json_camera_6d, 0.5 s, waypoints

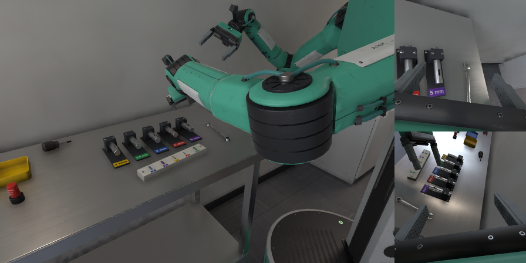R 64 -331 965, -66 71 -24, -75 -60 28, 110. L -25 -113 825, 5 19 98, 89 -45 4, 110. Camera 432, -1 -89 -45
{"right": {"position": [0.064, -0.331, 0.965], "rotation": [-0.060, -0.364, -0.929, -0.748, -0.601, 0.283], "gripper": 0.110}, "left": {"position": [-0.025, -0.113, 0.825], "rotation": [-0.452, -0.870, 0.195, 0.890, -0.454, 0.039], "gripper": 0.110}}

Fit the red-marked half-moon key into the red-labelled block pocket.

{"right": {"position": [0.064, -0.331, 0.964], "rotation": [-0.059, -0.364, -0.929, -0.747, -0.601, 0.283], "gripper": 0.110}, "left": {"position": [-0.054, -0.052, 0.846], "rotation": [-0.489, -0.712, 0.504, 0.870, -0.352, 0.346], "gripper": 0.110}}
